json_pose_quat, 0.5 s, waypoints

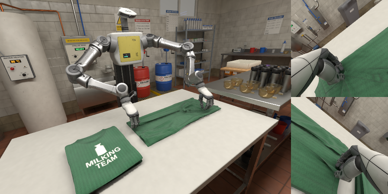R 644 -255 850, -3 0 -100, 100 1 -3, 12, tips 16 37 135, 25 65 135, 6 65 135, -11 65 131. L 758 258 856, -2 0 -100, -100 -1 2, 9, tips 16 -37 134, 25 -63 135, 7 -63 135, -11 -63 131. Base. Camera 1292 -520 1308, -81 45 -37, 51 86 -7
{"right": {"position": [0.644, -0.255, 0.850], "rotation": [0.007, -0.704, -0.710, 0.010], "gripper": 0.012, "thumb": [0.016, 0.037, 0.135], "index": [0.025, 0.065, 0.135], "middle": [0.006, 0.065, 0.135], "ring": [-0.011, 0.065, 0.131]}, "left": {"position": [0.758, 0.258, 0.856], "rotation": [0.007, 0.709, -0.705, -0.010], "gripper": 0.009, "thumb": [0.016, -0.037, 0.134], "index": [0.025, -0.063, 0.135], "middle": [0.007, -0.063, 0.135], "ring": [-0.011, -0.063, 0.131]}, "base": [0.000, 0.000, 0.000]}

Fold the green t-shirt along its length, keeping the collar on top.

{"right": {"position": [0.651, -0.255, 0.850], "rotation": [-0.017, -0.704, -0.710, -0.016], "gripper": 0.019, "thumb": [0.016, 0.033, 0.135], "index": [0.025, 0.068, 0.136], "middle": [0.006, 0.068, 0.136], "ring": [-0.011, 0.068, 0.131]}, "left": {"position": [0.765, 0.258, 0.856], "rotation": [-0.017, 0.709, -0.705, 0.014], "gripper": 0.019, "thumb": [0.015, -0.033, 0.134], "index": [0.025, -0.068, 0.135], "middle": [0.007, -0.068, 0.135], "ring": [-0.011, -0.069, 0.131]}}
